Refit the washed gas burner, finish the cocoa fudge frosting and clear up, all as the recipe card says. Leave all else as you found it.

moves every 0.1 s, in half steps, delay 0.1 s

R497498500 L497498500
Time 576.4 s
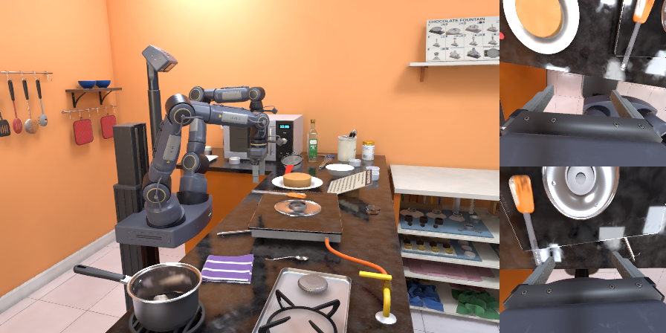C514 R509602607500600500476500403110e438529575 L509580690500600500476500403110e438525723

R497494500 L497494500
R499482499e500482500 L499480499e501482499
R499464499e500464500 L499464499e501464499
R497450500e500456500 L497452500e500456500
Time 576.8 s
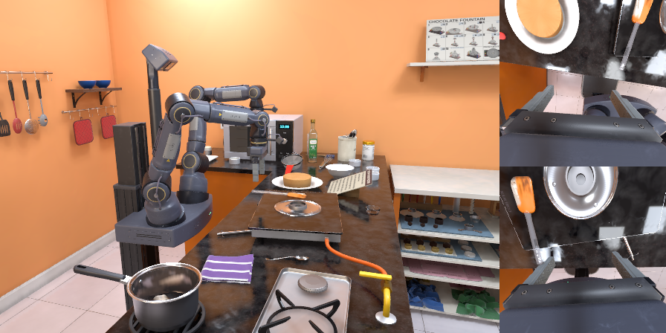C514 R509599607500600500476500403110e438528576 L509577690500600500476500403110e438524722

R497446500e500458500 L496448499e501458501
R499450499e500458500 L499450499e503458500
R499458499e501458501 L499456499e501458499
R497460500e501458501 L497458500e500458500
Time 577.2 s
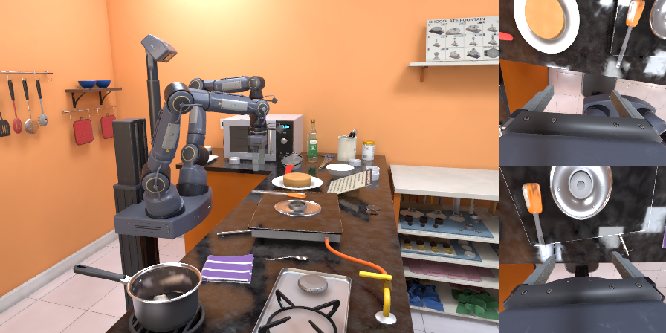C514 R509588607500600500476500403110e438518576 L509566690500600500476500403110e438515723

R497462500e501460499 L497462500e500458500
R497470500e504460498 L497470500e500458500
R497488500e503478500
hold
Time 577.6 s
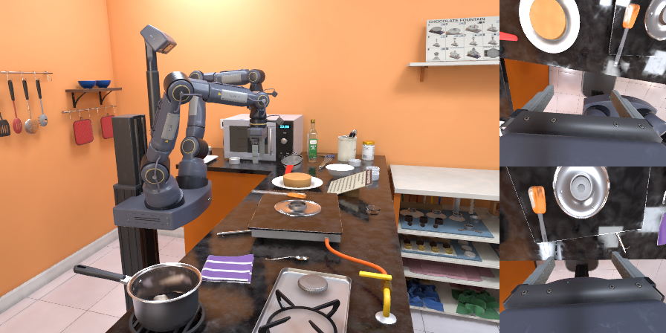C514 R508581607500600500476500403110e438510575 L509559690500600500476500403110e438506723

hold
R499496499
hold
R498498496500500500490
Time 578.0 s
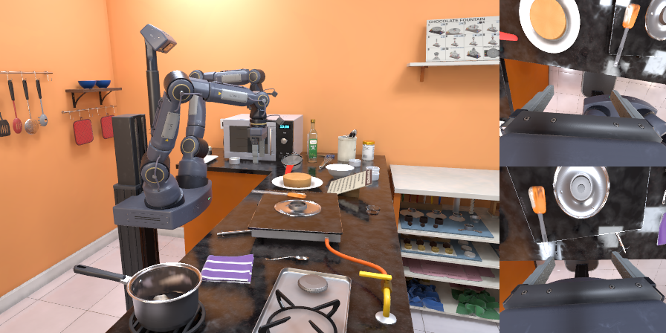C514 R509582607500600500476500403110e438509576 L509560690500600500476500403110e438505723

R502504483499504499500
R508510461497508497500
R515520433495514493500
R521528411494520492500
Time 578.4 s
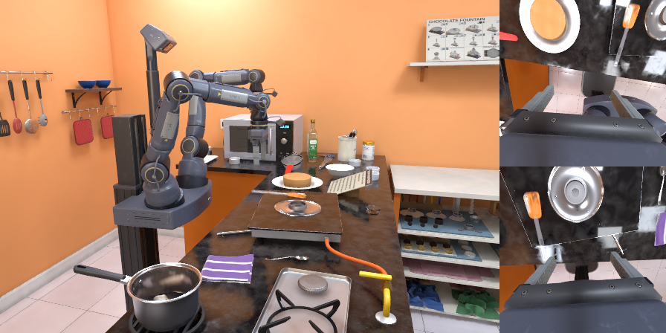C514 R510583602501600499472499404100e438509575 L509560690500600500476500403110e438505723

R523530400492522490500
R525530395491524492500
R523532394491524492500
R525532395492522490500
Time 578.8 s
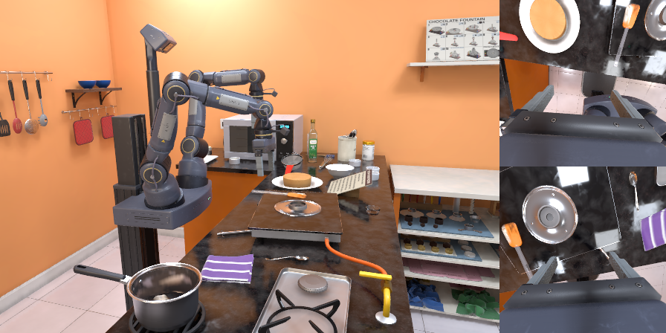C514 R515590580506600492456496410100e438510571 L509560690500600500476500403110e438505723

R525530395492522490500
R525530395492524490500
R525532395492524490500
R526532397491524492500
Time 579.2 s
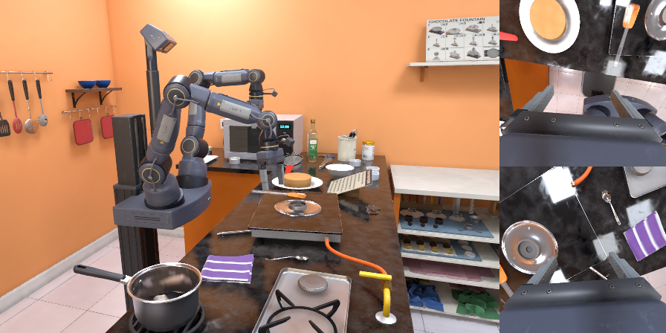C514 R521597558511598486441495419100e440512567 L509560690500600500476500403110e438505723

R525530398490522491500
R523530397490522491500
R523530394492524490500 L497498500
R525532395492524490500
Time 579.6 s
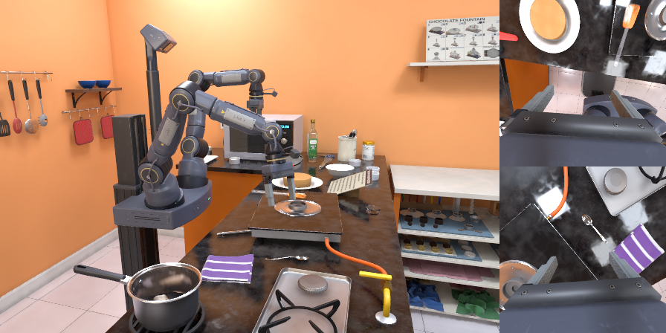C514 R527604536513596477428494431100e446517563 L509560690500600500476500403110e438505723

R525530398492522490500
R523530397491522492500
R522530398491522492500
R523530397491524489500
